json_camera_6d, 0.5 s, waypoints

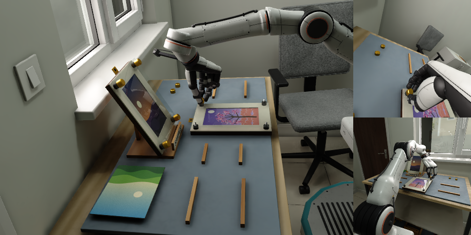R 92 -76 1338, 8 88 46, 60 -41 69, 11, tips 15 51 175, 34 83 177, 9 84 177, -14 58 81, -31 59 73. Base. Camera 632, -10 -88 -47
{"arm": {"position": [0.092, -0.076, 1.338], "rotation": [-0.797, -0.217, 0.563, 0.598, -0.413, 0.687], "gripper": 0.011, "thumb": [0.015, 0.051, 0.175], "index": [0.034, 0.083, 0.177], "middle": [0.009, 0.084, 0.177], "ring": [-0.014, 0.058, 0.081], "little": [-0.031, 0.059, 0.073]}, "base": [0.000, 0.000, 0.000]}

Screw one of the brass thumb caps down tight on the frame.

{"arm": {"position": [0.094, -0.072, 1.340], "rotation": [-0.701, -0.267, 0.661, 0.707, -0.375, 0.599], "gripper": 0.000, "thumb": [0.028, 0.075, 0.168], "index": [0.031, 0.073, 0.174], "middle": [0.008, 0.073, 0.172], "ring": [-0.014, 0.060, 0.080], "little": [-0.031, 0.060, 0.072]}, "base": [0.000, 0.000, 0.000]}
